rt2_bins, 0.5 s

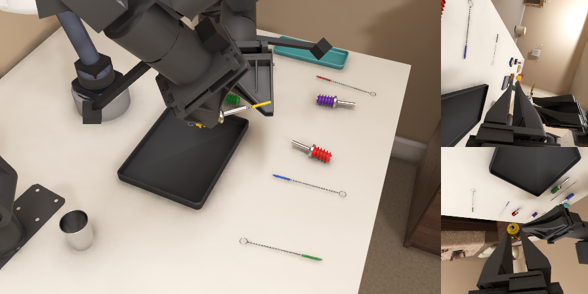R 281 -79 172, 32 51 -79, -77 63 9, 19. L 327 15 132, 46 -84 -29, 10 -28 95, 8. Camera 509 -430 580, -34 57 -75, 86 50 -1

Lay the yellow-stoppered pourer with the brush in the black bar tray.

0 85 132 84 133 127 132 225 144 179 123 181 153 167 119
